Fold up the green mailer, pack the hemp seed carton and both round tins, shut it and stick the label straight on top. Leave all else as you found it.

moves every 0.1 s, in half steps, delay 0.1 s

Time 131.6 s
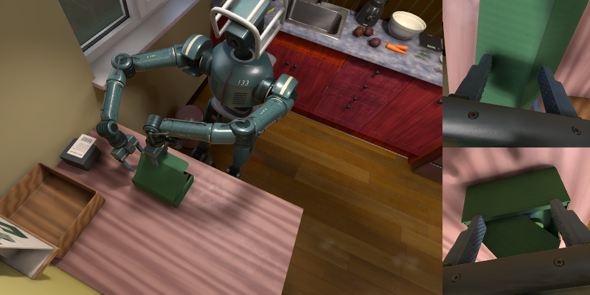C558 R430738370540590481543501590080e410676455 L458719365499600494457494410058e533657363

R506528496
R503530499 L498506499
R497528501 L497514496497500501494
R496524503 L495526491494502504500
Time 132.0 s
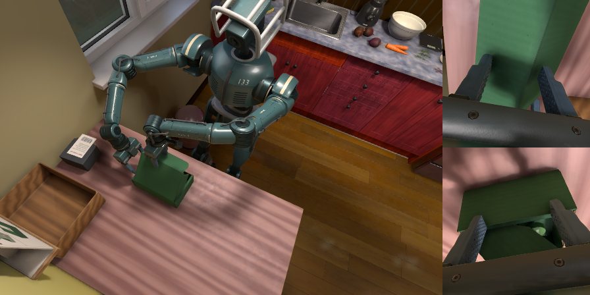C558 R431742370540589479544501590079e411677454 L458719365498600493457493410057e532657363

L491538482490502506496
L488544479483500507500
L491544482478500509500
R496524503503500504500 L498540495472500513500
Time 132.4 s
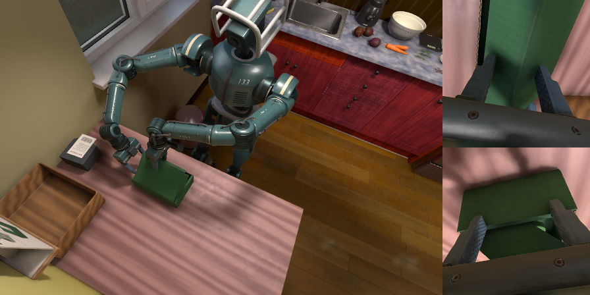C558 R431742370541589479544501590079e411678454 L456725363494599486457485411050e533659362

L503538504466500515500
L503538508464500516500e495482511
L504538506465500517500e484482519
L501530503471500515500e486492515
